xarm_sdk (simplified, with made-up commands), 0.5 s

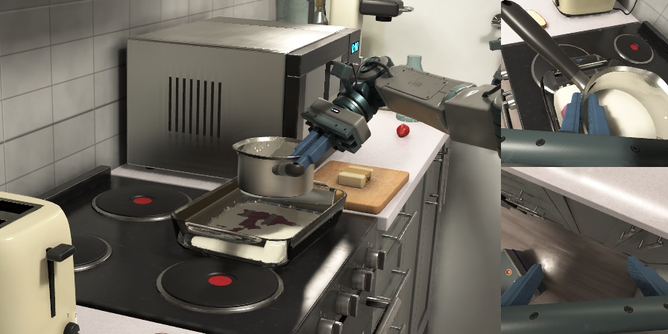R 719 -251 994, 20 38 -90, 86 -52 -3, 110. L 448 711 1068, 8 80 -59, 99 -3 11, 9. Camera -503 1619 1451, 73 -62 -29, -64 -77 4
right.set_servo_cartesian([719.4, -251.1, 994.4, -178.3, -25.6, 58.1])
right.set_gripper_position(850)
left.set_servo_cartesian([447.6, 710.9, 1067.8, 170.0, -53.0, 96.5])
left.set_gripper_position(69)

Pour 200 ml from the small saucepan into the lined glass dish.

right.set_servo_cartesian([719.1, -251.4, 994.5, -178.3, -25.7, 58.1])
left.set_servo_cartesian([447.5, 710.2, 1069.0, 169.5, -53.1, 96.8])
left.set_gripper_position(0)
